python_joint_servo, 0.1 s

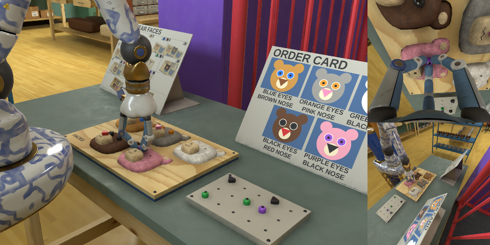R joints 2 22 -11 132 9 26 16, 385 -70 50, 0 0 -100, 80 -60 0, 11, tips 0 -13 146, 12 7 146, -12 7 146. Torso joints 580. Base. Camera -158 -793 488, 64 66 -38, 72 -69 0
arm.servo_j([0.040, 0.391, -0.188, 2.312, 0.156, 0.448, 0.287])
arm.gripper.move(0.011)
arm.move_thumb(0.000, -0.013, 0.146)
arm.move_index(0.012, 0.007, 0.146)
arm.move_middle(-0.012, 0.007, 0.146)
torso.move(0.580)
base.move(0.000, 0.000, 0.000)

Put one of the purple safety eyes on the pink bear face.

arm.gripper.move(0.000)
arm.move_thumb(0.000, -0.012, 0.145)
arm.move_index(0.010, 0.006, 0.145)
arm.move_middle(-0.009, 0.006, 0.145)
